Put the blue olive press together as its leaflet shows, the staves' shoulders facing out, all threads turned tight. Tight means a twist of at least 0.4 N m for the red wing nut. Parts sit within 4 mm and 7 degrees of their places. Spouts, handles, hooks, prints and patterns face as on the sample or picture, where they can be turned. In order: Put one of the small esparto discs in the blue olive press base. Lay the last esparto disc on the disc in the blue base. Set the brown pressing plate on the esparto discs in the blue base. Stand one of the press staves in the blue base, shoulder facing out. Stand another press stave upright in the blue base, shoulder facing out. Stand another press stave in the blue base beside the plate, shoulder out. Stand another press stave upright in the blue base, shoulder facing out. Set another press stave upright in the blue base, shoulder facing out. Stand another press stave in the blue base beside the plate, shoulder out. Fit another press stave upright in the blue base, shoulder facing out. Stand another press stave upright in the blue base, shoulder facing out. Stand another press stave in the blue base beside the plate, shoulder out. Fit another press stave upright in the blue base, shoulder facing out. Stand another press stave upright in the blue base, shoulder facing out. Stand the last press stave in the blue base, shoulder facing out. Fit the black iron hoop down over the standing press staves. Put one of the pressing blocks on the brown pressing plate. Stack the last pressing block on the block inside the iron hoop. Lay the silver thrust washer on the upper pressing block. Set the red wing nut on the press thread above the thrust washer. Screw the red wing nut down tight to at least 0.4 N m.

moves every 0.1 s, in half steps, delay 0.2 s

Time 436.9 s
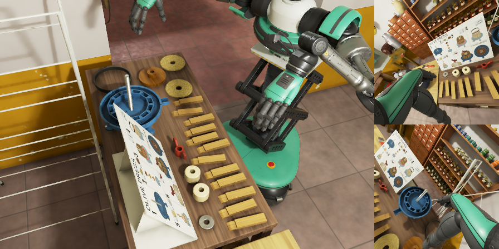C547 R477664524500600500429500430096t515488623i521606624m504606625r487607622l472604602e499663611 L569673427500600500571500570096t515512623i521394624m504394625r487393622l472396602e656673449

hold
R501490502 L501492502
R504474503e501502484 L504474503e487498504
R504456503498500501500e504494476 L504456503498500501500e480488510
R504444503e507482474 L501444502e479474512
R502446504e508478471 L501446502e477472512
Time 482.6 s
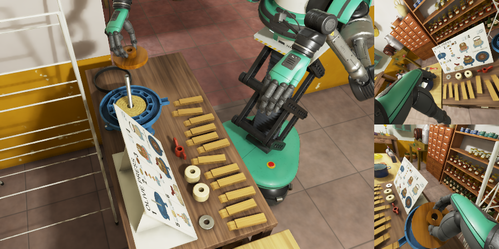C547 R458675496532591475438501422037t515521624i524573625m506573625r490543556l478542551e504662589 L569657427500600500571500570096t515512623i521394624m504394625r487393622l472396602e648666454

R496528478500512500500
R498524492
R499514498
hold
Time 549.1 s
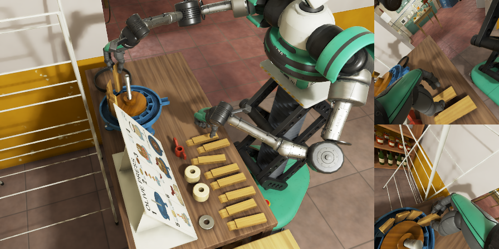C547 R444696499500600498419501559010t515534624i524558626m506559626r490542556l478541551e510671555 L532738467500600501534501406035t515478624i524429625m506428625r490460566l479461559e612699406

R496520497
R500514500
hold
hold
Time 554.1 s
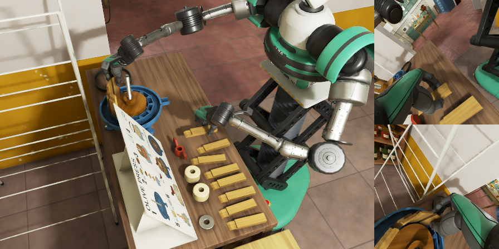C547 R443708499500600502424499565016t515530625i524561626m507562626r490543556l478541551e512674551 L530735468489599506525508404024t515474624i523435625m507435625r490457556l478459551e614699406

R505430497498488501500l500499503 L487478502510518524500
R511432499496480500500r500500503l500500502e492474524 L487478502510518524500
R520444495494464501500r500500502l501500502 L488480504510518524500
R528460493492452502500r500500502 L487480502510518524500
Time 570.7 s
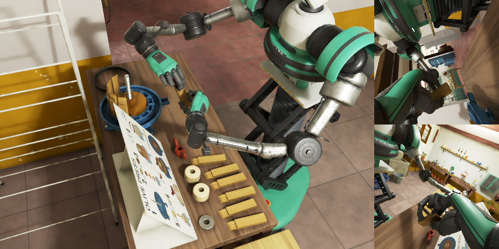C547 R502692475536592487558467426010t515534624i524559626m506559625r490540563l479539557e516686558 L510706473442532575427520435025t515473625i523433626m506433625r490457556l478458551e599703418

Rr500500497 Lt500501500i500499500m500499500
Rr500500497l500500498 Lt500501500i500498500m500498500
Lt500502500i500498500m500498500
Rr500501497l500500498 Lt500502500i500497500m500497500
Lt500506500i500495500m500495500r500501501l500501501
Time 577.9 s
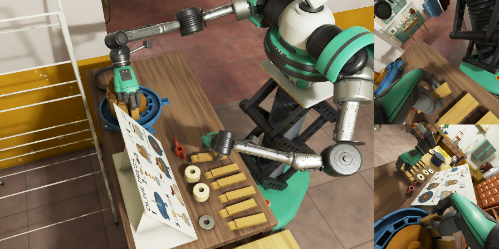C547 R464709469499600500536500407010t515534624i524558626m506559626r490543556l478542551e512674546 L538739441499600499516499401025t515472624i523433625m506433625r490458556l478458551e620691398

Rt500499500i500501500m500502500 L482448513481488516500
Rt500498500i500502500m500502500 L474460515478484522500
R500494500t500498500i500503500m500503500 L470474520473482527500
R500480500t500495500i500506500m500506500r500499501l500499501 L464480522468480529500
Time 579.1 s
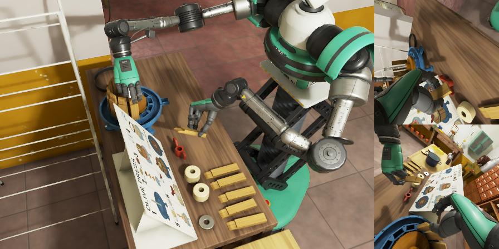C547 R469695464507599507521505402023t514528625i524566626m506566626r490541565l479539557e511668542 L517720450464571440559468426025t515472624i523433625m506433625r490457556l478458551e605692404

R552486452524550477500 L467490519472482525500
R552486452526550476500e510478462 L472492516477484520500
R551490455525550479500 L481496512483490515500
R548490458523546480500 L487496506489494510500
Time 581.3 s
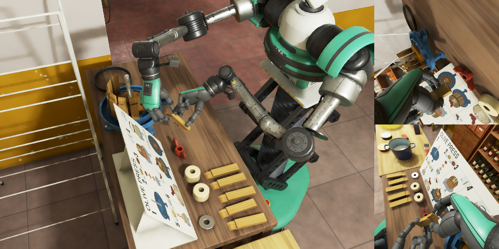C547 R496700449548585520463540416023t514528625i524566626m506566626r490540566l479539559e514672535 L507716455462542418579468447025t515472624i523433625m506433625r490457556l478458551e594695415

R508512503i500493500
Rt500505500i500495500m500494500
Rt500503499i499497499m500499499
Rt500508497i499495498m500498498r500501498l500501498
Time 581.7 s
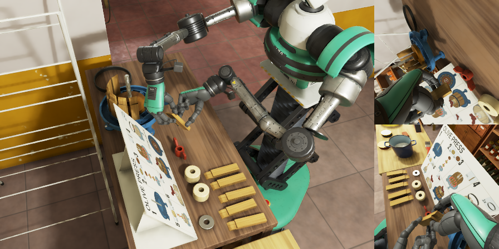C547 R499703450548585520463541416013t515533625i524560626m506561626r490540566l479539559e515675536 L507716455462542418579468447025t515472624i523433625m506433625r490457556l478458551e594695415

Rt501509497m500498498r500500497l501500497
Rt501509497i499494498m500496498l501500497
Rt501508498m500496499r500500497l501501498 Lt500495499i500504499m500502500
Rr500500497l500500498 Lt500498500i500501500m500501500
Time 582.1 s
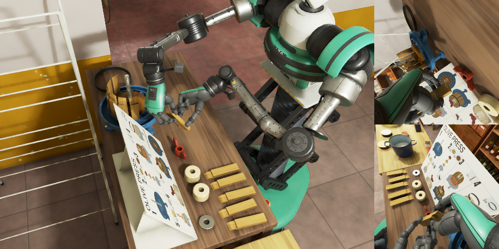C547 R499703450548585520463541416011t515534624i524559626m506560625r490540564l479539557e515675536 L507716455462542418579468447024t515472624i523433625m506433625r490457556l478458551e594695415

Rl500500498 Lt500501500i500499500m500499500
Rr500500497l500500498 Lt500501500i500498500
Lt500502500i500498500m500498500
Rr500501497l500501498 Lt500502500i500497500m500497500
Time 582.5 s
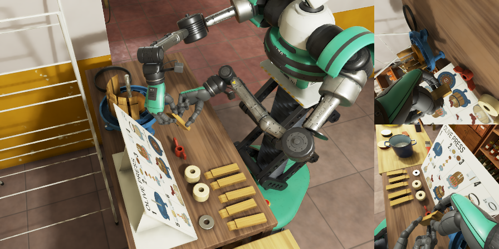C547 R499703450548585520463541416010t515534624i524559626m507559625r491540560l479539554e515674536 L507716455462542418579468447027t515473624i524432625m506432625r490457556l478458551e594695415

Lt500502500
Lt500503500i500498500r500501502l500500502
Rr499501499l500501499 Lr500502506l501502505
Lr500501505l501503505
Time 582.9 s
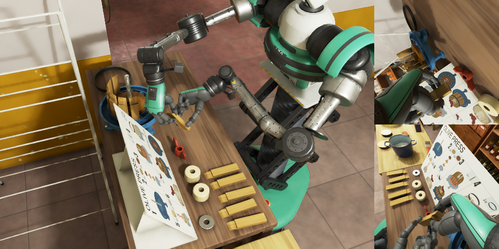C547 R499703450548585520463541416010t515534624i524559626m507559625r491541557l479540552e515674536 L507716455462542418579468447032t515475624i524429625m506429625r490457556l478458551e594695415

Lt500502500m500499500r500501503l501502505
Rr500501499l500501499 L503496505r500502503l500500503
L508494512r500502503l500500502
R496496497 L514490520502502499500r500501503l500500502
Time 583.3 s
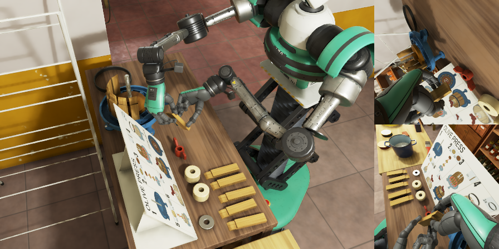C547 R499703450548585520463541416010t515534624i524559626m507559625r490542557l478541551e515674536 L507716455462542418579468447035t515478624i524428625m506428625r490459561l479461557e593695415

R493490495498498501500 L521490521504502496500
R487478495496496502500 L532496511513506489500r500499502
R480468501496494504500 L543508492522510482500
R470462521493486508500 L554522469532514475500
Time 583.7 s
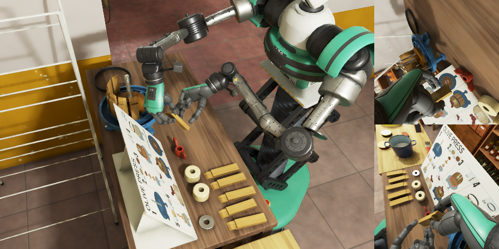C547 R497702449548586520464540416010t515534624i524559626m507559625r490542556l478542551e514673535 L511714459462545419577467445036t515478624i524428625m506428625r490461565l478461559e594696415

R462462545489478510500 L560532450540516469500e590486433
R452470570486472512500 L561536443544518467500e601474430
R445478587485468514500 L560538441546518466500
R443484593483466515500e487498573 L562540440545520464500t500496500i500503500m500502500r500500499
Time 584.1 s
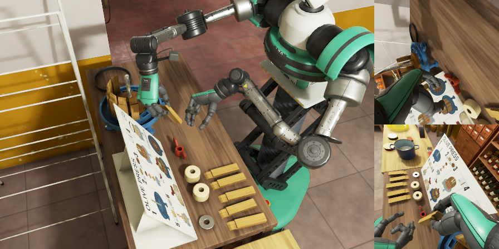C547 R490695455540589520472532410010t515534624i524559626m507559625r490542556l478542551e512671541 L522720452465569437564469430036t515479624i524428625m506428625r490460566l478460559e611694403

R443484593483466515500 L561542438545520464500t500499500i500501500m500501500r500500501
R443482593484468517500 L560542437546518466500t500497500i500502500m500502500r500500499
R443484593486468516500 L558542438544518467500t500502500i500499500m500499500r500500501
R442484591485466514500 L552538443540516469500
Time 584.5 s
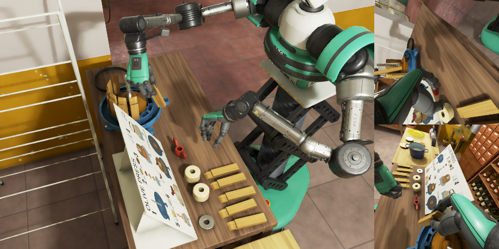C547 R478692474525595516492519402010t515534624i524559626m507559625r490542556l478542551e510670556 L535729441478592467547480414032t515476624i524430625m506429625r490460566l478460559e630686394

R442484591483466515500 L545534451535514472500m500499500
R444486590483466515500 L532526466525510479500i500499500
R447494587486468516500 L521514479516506488500
R456514569488472512500 L511506490
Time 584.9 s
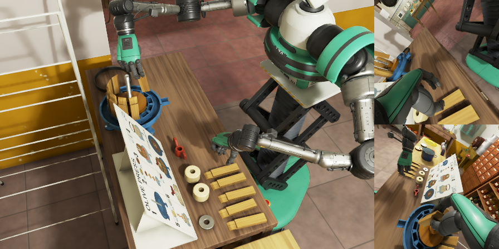C547 R465689493511599508513507401010t515534624i524559626m507559625r490542556l478542551e511669565 L546737431496600495534497406035t515478624i524429625m506428625r490460566l478461559e635684393

R467534550489478510500
R474548524493484508500
R479552506
R479540493499496503500
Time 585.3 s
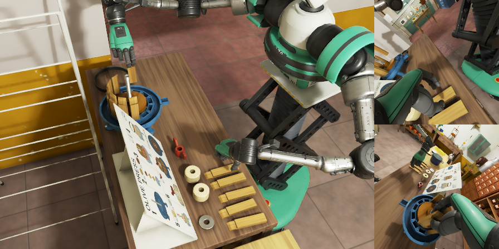C547 R457693506502600501531500405010t515534624i524559626m507559625r490542556l478542551e511670569 L549738430499600500533500405035t515478624i524429626m506428625r490460566l478461559e636684393

R478526491 L500500500
R482512491
R488506495
hold
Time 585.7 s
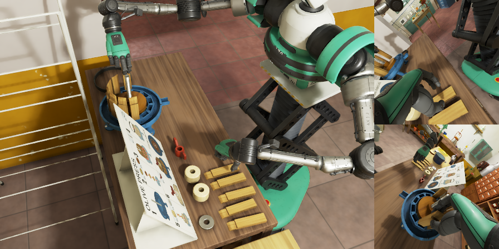C547 R452701505500600500534500406010t515534624i524559626m507559625r490542556l478542551e511671564 L548738430499600500533500405035t515478624i524428626m506428625r490460566l478461559e635684393

hold
hold
R500500500
hold
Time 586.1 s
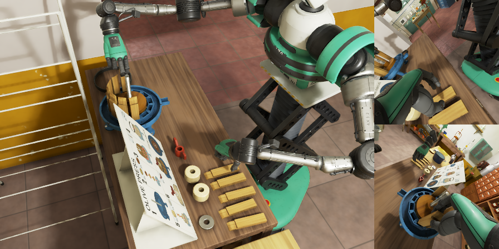C547 R451701504500600500534500406010t515534624i524559626m507559625r490542556l478542551e510670564 L548738430499600500533500406035t515478624i524428626m506428625r490460566l478461559e635684393

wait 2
L500504500502502499500
R502498499500502500500 L500508500
R502500499500504500500 L501516502
R500504500500504500500 L501522502
R500506500501504502500 L501528502
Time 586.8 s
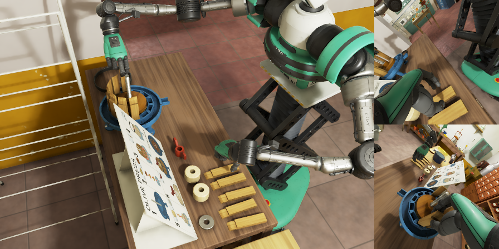C547 R451701504500600500533500406010t515534624i524559626m507559625r490542556l478542551e511670564 L548740430500600501532501405035t515478624i524428626m506428625r490460566l478461559e635685394

R500508500 L501526502
R501510502t502509497m499498499r500501500 L500522504
R501510502 L499516503
R500510500 L499510503
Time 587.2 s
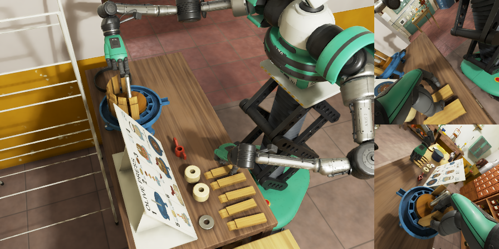C547 R451703504499600500531501405010t515534624i524559626m506559625r490542556l478542551e511672565 L548745430500600501532501405035t515478624i524428626m506428625r490460566l478461559e635687395

R500508500 Lt500498501i500503500m500502501
R500506500 Lt500493500i500505500m500504500
L500500500i500506500m500505500
Lt500495500i500506500m500506500
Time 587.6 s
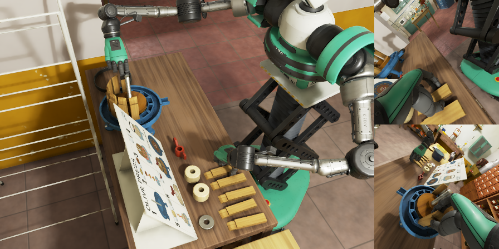C547 R451705504499600500531501405010t515534624i524559626m506560625r490543556l478542551e511672565 L548747431500600501532501405033t515478624i524430626m506429626r490460566l478461559e634688395

R502500499 Lt500501500i500501500m500505500
Lt500499500i500502500m500501500
Lt501493499i499503499m500501499r500500498l501500499
Lt501489498i499505499m500502499r500500497l501500497
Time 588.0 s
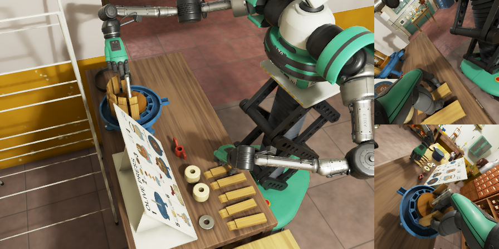C547 R451705504499600500531501405010t515534624i524559626m506560625r490543556l478542551e511673565 L548747431500600501532501405026t515475625i524433626m506434626r490460566l478461559e634688395

Lt501490498
Lt501490498i499506499m500504499r500500497
Lr500500497l500500498
Ll500500498
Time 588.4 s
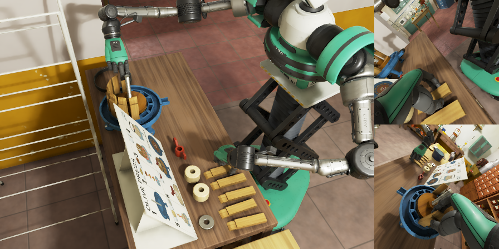C547 R451705504499600500531501405010t515534624i524559626m506560625r490543556l478542551e511673565 L548747431500600501532501405024t515473624i524434626m507434625r490460563l479460557e634688395

R500502500 L500498500r500500497l500499498
R500506500 L500496500
R500514500499500498500 L500490500r500499497l500499498
R501518502 L500482500
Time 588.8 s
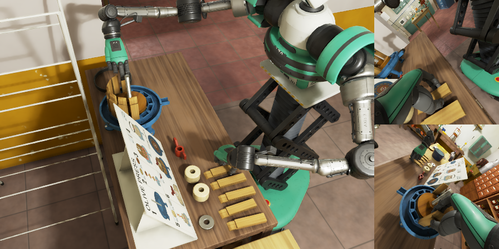C547 R451706504499600500531501405010t515534624i524559626m506560625r490543556l478542551e511673565 L548747431500600501532501405024t515473625i524434626m507434626r490460560l479460554e634688395

R501516502497500499500 L498474501
R500512500t501506499i500496499 L496470504496500502500i500506498m499504498r500499498l500499498
R500506500t500502500i500499500m500499500 L489466510492498506500
Rt500499500i500501500m500501500 L484466512487494511500
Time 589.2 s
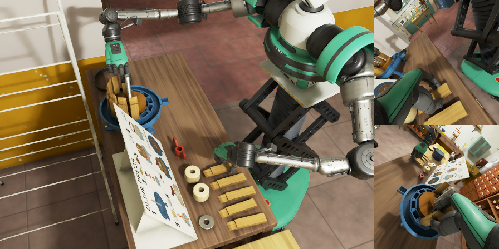C547 R451709504500600499531499405010t515534624i524559626m506560625r490543556l478542551e512674565 L548742431499600500532500405024t515473625i524434626m506434626r490459558l478459552e634686394

Rm500502500 L476466519484492512500m500504499r499499499
Rt500498500i500502500m500502500 L470468524479492517500
R500492500t500498500i500503500m500503500 L465472528476490519500
R501480502t500496500i500504500m500504500e496488506 L461474528473488522500
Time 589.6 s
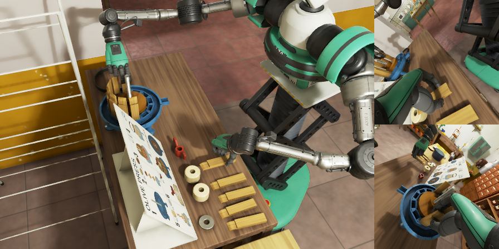C547 R451709504500600499531499405014t515532624i524560626m506562625r490543556l478542551e512674565 L543735434491599488537492407024t515473625i524434626m506434625r490458556l478458551e633685394

R500458500i500504500m500503500r500500501l500500501 L459474529471488523500
R500440500i500504500r500497503l500498504 L460476531471488523500
R501422497502504499500i500502500r500497504l500499503 L458476532473488522500
R504416494503506496500r500500505l500499504 L460478531473488522500
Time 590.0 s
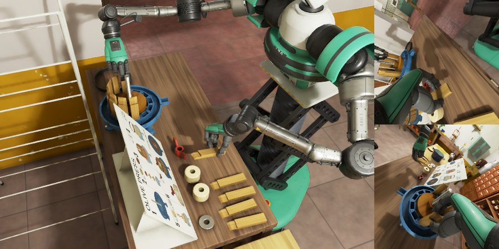C547 R451702504500600499531499405022t515529624i524565626m506565625r490542557l478542552e511671565 L534730439478592467547481414024t515473625i524434626m506434625r490458556l478458551e627687395

R515424477506512495500t500499500r500500504 L459476529471488523500
R528444457511520490500l501498504 L459476529471486523500
R541470435515528486500r500500502 L458476532471488523500
R553490418516532483500m501501500r500500502l501499503 L457478530471488523500e437514531
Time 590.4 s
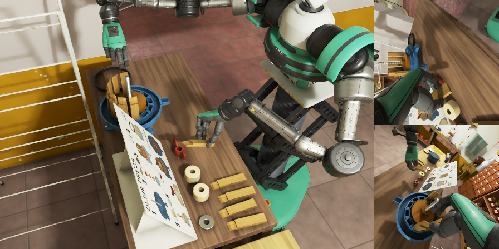C547 R454687500504600503522502403023t515528624i524566626m506565625r490541563l478540556e509665562 L525725445468579448558473423024t515473625i524434626m506434625r490458556l478458551e617692399

R559502408519534484500r500500502 L457480530470488521500e437512536
R562506405518534482500r500500502 L458478528470488521500
R562506405518536482500 L461480528473488522500
R562508405518536482500e504494445 L465482524477490520500
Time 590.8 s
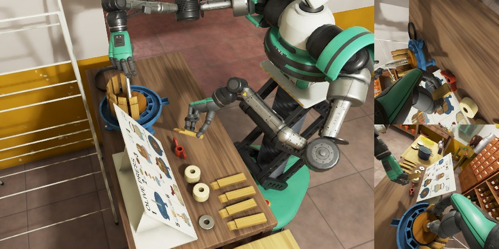C547 R466686482518597514500514401023t515528624i524566626m507566625r490541565l479539559e509666554 L515720450463561430569468435024t515473625i524434626m506434625r490458556l478458551e604695407

R560508405519536484500r500499501 L472486520481492516500
R560508405518536482500 L478488515484494512500
R561508407518534482500 L485492510488496508500
R558510415517534485500 L492494506
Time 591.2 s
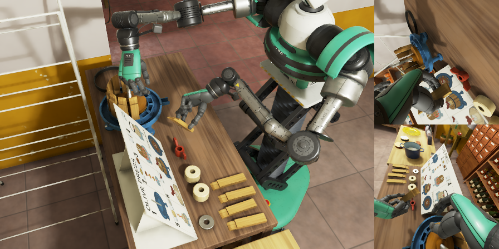C547 R479688462534592520478528407023t515528624i524566626m507566625r490540566l479539559e511664541 L509716455461545420577468445024t515473625i524434626m506434625r490458556l478458551e596696414

R551512432514528488500 L497498504498500501500
R541516453509520491500
R528516475506510495500
R514514493501504497500
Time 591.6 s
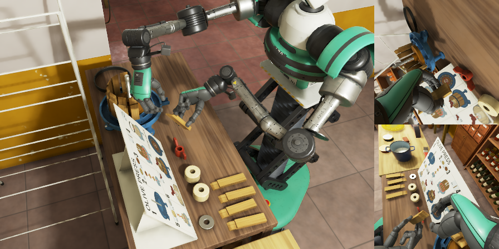C547 R490690448547586521463541416023t515528624i524566626m507566625r490540566l479539559e515663529 L508716455461542418578468446024t515473625i524434626m506434625r490458556l478458551e594696415

hold
R501502502 L500498500
R500498500500500500500
hold
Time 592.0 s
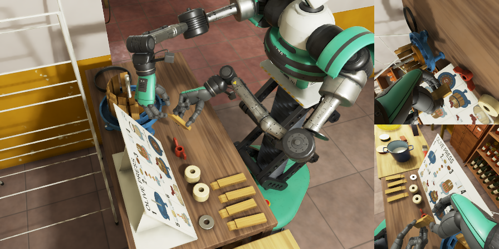C547 R492692447548585521462541417023t515528624i524566626m507566625r490540566l479539559e515665529 L508716455461542418578468446024t515473625i524434626m506434625r490458556l478458551e594696415

hold
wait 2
R503504501502500499500
R507510501
R512518501502500499500
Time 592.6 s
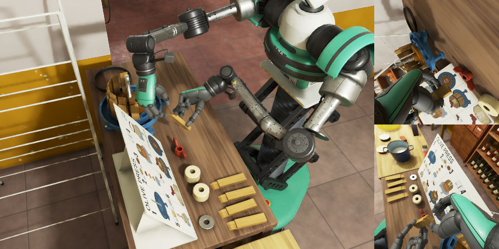C547 R492692447548585521462542417023t515528624i524566626m507566625r490540566l479539559e515664528 L508715455461542418578468446024t515473625i524434626m506434625r490458556l478458551e594696415

R515524504504500498500
R517530507
R520534508
R520534508
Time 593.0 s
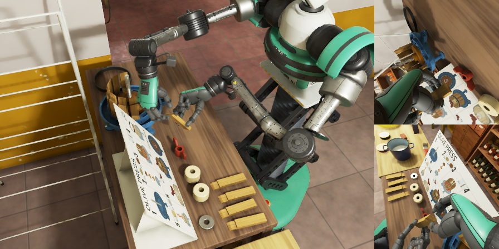C547 R495696447549584523463544418023t515528624i524566626m507566625r490540566l479539559e515668530 L508716455461542418578468446024t515473625i524434626m506434625r490458556l478458551e594696415

R518528509t500502500i500495499m500497500
R512518507t500504500i500493499m500495500
R509512505t500504500i500494500e496502511
Rt500504500i500496500m500495500e497496504
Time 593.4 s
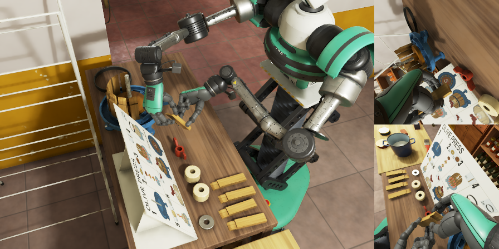C547 R498703449549584523463544418021t515529624i524563625m507565625r490540566l479539559e515673534 L508716455461542418578468446024t515473625i524434626m506434625r490458556l478458551e594696415

Rt500504500i500497500m500495500 L500500500
R500500500t500504500i500499500
Rt500502499i499498499m499499499
Rt501506497i499496498m499498498r500500498l500500498
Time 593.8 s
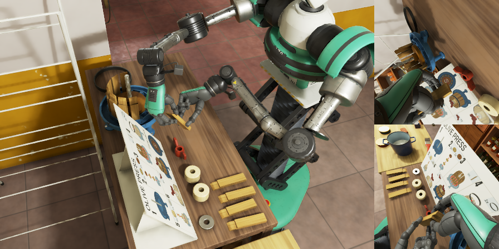C547 R499704449549584523463544418012t515532625i524559626m507559626r490540566l479539559e515673534 L508716455461542418578468446024t515473625i524434626m506434625r490458556l478458551e594696415

Rt501508497i499495498m499497498r500500497 Lt502492498i499504499m500503499r500499500
Rl501500497 Lt501497500i500501500m500501500
Rm500497499r500500497 Lt500501500i500499500m500499500r500501500
Rr500500497l501501497 Lt500501500i500499500m500499500r500501500
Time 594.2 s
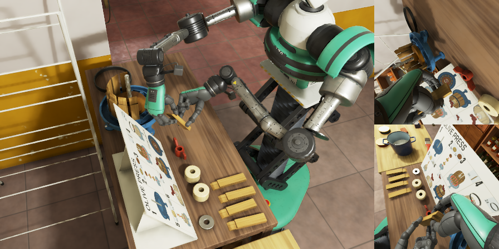C547 R499704449549584523463544418011t515533624i524558625m506559625r490540564l479539557e515673534 L508716455461542418578468446025t515474625i524434626m506434626r490457556l478458551e594696415

Rr500500497 Lt500502500i500498500m500498500
Lt500502500i500498500m500497500
Rr500500497l500500498 Lt500505500i500494500m500494500r500500501l500501501
Lr500502503
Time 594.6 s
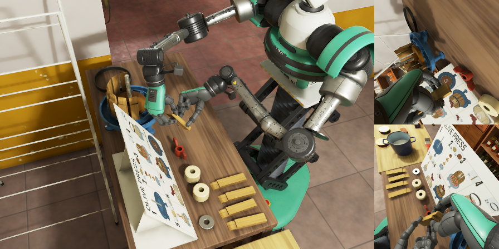C547 R499704449549584523463544418011t515533624i524558625m506559625r491540561l479540554e515673534 L508716455461542418578468446029t514476625i524432626m506432626r490458556l478458551e594696415

Lr500501506l501502505
Rr499501498l500501498 Lt501501500r500501504l501501503
Lr500500503l501502504
Lr500500502l501502503
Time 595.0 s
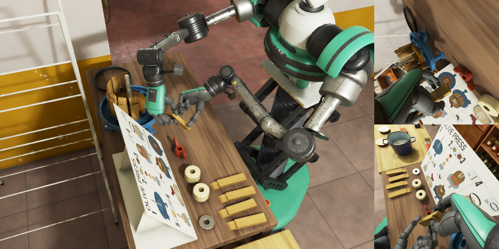C547 R499704449549584523463544418011t515533624i524558625m506559625r490540558l479540552e515673534 L508716455461542418578468446038t514480625i524427626m506427626r490460561l479460555e594696415

Rt500507498r500502499l500501499 Li499500500r500500502
Lr500500502l500500502
L501498502r500500502
L503496505r500500502
L506494513l500499501
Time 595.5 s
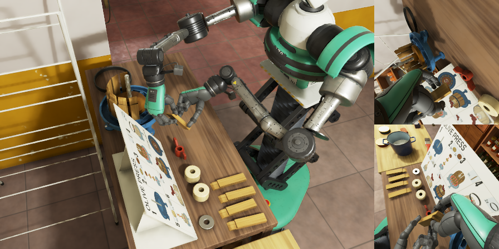C547 R499704449549584523463544418010t514533624i524558625m506559625r490542556l478542551e515673534 L508716455461542418578468446038t515480625i523427626m506427626r490460564l479462558e594696415

R496496497 L516490519502500499500r500500501
R494494496 L526490521506502495500
R486488503499498503500 L538498504514506488500
R476484514496496506500 L549510478524510481500
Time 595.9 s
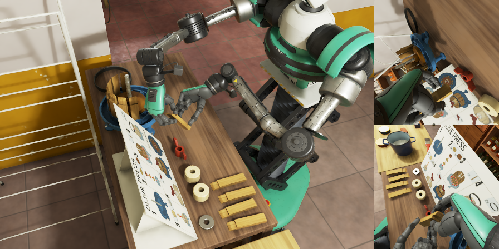C547 R498703449549584523463544418010t514533624i524558625m506559625r490542556l478542551e515672533 L510714458461543419578468446038t515480625i523427626m506427626r490460566l479461559e594696416

R466482539492492511500 L560524450534514474500
R461482562488488517500 L566532434539516470500
R458482581487486520500 L568536426542516468500
R456482591486486521500 L570538425544518467500
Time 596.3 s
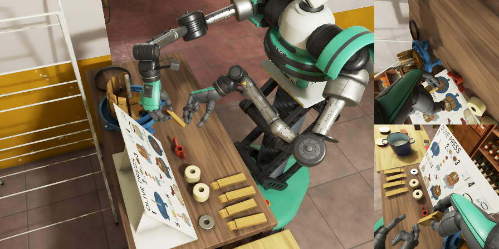C547 R493701454543588522464539415010t514533624i524558625m506559625r490542556l478542551e513672541 L521718453463563432568469433038t515480625i523427626m506427626r490460566l479461559e610695405

R456484596486486521500 L569540423544518467500
R458484595486486521500 L566540422543516465500
R457482593486486521500e504500594 L566540421543516465500
R457484593486484521500 L564540422544516467500
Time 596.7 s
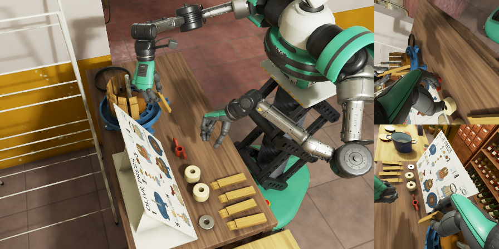C547 R483697473527595516468524409010t514533624i524558625m506559625r490542556l478542551e512675561 L535727438474588459552477417038t515480625i523427626m506427626r490460566l479461559e632685394

R457484593486484521500 L559538426541516471500
R456486591487486520500 L551534437536514473500
R460496582488488517500 L538526455526510480500
R464510567490490516500 L524516472516506488500
